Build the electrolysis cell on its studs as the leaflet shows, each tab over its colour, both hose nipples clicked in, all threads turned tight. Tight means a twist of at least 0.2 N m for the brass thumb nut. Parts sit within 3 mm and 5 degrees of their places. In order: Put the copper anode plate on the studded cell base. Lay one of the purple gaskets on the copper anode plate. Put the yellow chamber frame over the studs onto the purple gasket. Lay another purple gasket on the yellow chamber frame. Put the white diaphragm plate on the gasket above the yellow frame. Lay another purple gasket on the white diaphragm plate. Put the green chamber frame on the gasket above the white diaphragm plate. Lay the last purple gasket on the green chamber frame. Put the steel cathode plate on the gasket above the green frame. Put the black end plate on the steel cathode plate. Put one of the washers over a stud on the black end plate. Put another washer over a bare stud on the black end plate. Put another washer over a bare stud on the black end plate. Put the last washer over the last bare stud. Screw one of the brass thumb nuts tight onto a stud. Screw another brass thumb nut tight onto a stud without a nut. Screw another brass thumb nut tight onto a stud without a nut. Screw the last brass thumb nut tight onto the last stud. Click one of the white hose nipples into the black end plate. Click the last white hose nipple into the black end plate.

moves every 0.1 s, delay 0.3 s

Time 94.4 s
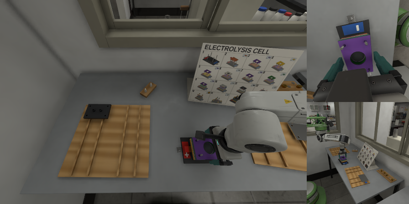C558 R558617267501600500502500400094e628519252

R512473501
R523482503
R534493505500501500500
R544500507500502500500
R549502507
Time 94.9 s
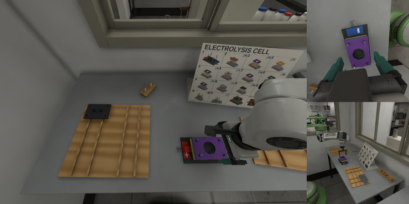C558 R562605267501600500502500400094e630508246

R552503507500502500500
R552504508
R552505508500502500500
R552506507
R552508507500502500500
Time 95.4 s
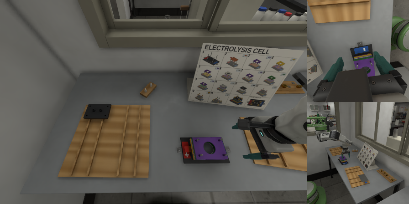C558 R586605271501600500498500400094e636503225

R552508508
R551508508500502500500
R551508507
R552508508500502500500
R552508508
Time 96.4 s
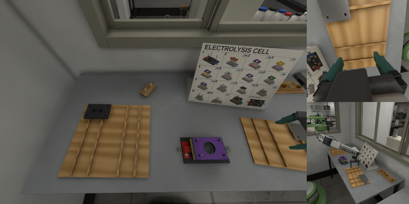C558 R643613280500600500492500400094e641515207

R551507508500502499500
R549507508500502499500
R545507507
R535506506500501499500
R524503505
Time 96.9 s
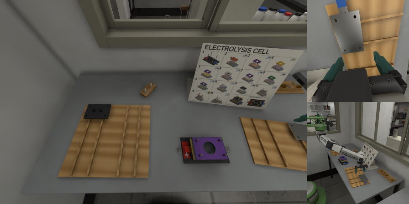C558 R670618285499600500489500401094e641526213

R512501503
hold
hold
hold
R500510499
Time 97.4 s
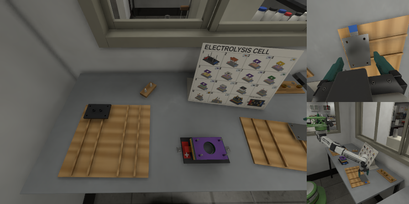C558 R684620287500600499488499401094e640534223

R499519499
R499520499
R500514499
R500508500
hold
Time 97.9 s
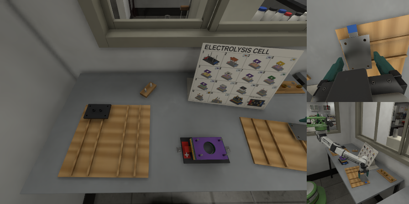C558 R684625286500600499487500401094e639537223

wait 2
R500500500500500500460
R500500500500500500460
R499500500500500500460
hold
R500499499500500500460
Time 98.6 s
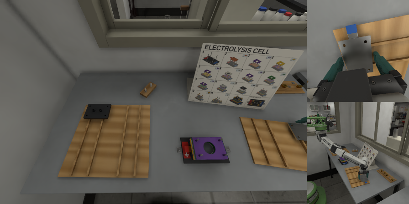C558 R684628286500600500487500401094e639540224

R500499499500500500490
R500494500500500500490
R500484500500501500490
R494476499
R484472497501500500500
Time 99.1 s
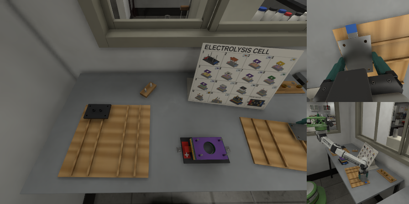C558 R684628286500600499488499401084e639540224

R471476496500499500500
R459483494500498501500
R450489493500498501500
R447490492500498500500
R446490492500498500500
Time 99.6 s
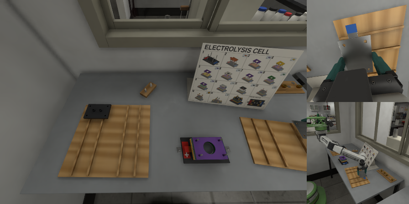C558 R675617285501600500488500401084e641530217

R446490491500498501500
R445490492500498501500
R445490493500498501500
R445489493500498501500
R446489492499498500500
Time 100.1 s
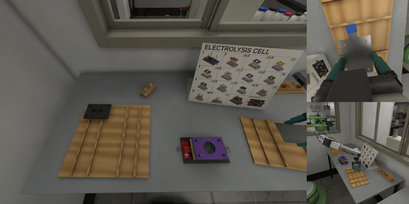C558 R647612280501600500491500400084e641517207

R446490492499498500500
R445490492500498501500
R446490492500498501500
R446492492500498500500
R445495492500498500500
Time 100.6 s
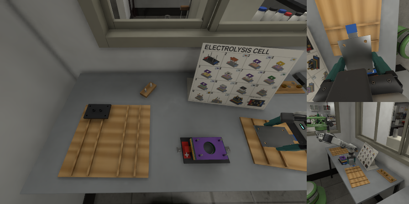C558 R617608276500600500495500400084e640508208

R445498492500498500500
R446500492500498500500
R446502492500498500500
R447503492500498501500
R448503493500498501500
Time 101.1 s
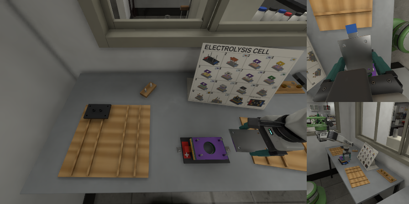C558 R588605271501600500499500400084e638503219

R455503494
R466502495
R479500496
R491499498
hold
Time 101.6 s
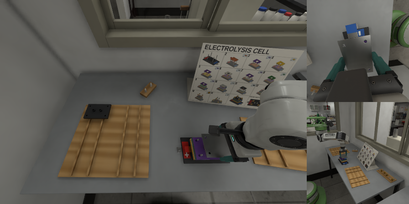C558 R562608267500600500501500400084e632509243

hold
R500502500499499500500
R499505500499499499500
R499506500
R500506500
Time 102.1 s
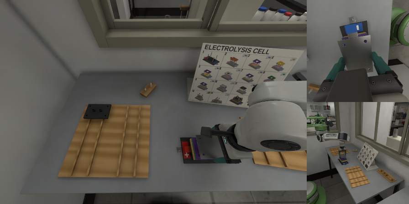C558 R558608267500600500502500400084e629511249

R501505500
R500506500499500500500
R500505500
R500505500
R500506499
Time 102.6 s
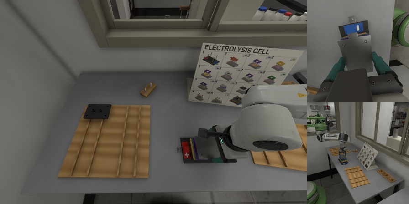C558 R558612267501600499502499400084e628514251

R500507499
R500505500
R499503500
R500501500
R500501500
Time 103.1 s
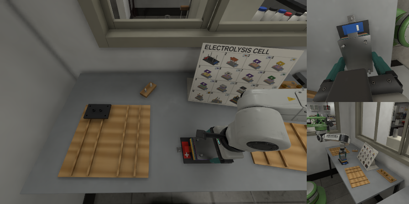C558 R558616267500600499502499400084e628517252

hold
hold
R500499500500500500500
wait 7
R500500500500500500510
hold
hold
hold
R500497499
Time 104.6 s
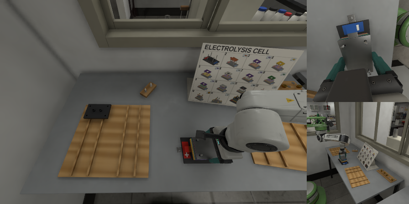C558 R558616267500600500502500400084e628518252

R500486499
R498476500
R492472502
R484475506499500500500
R472486510
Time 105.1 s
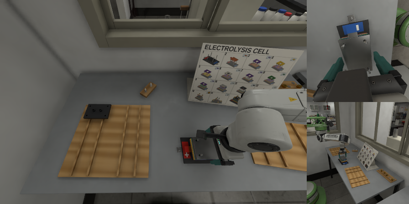C558 R558614267500600500502500400094e628516251

R461496514
R452501517
R449502518
R447503518
R447504518
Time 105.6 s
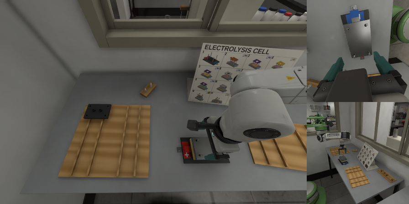C558 R546604271500600499502499400094e620512262

R447506518501500500500
R448506519
R447506518
R447506518
R448506518501501501500
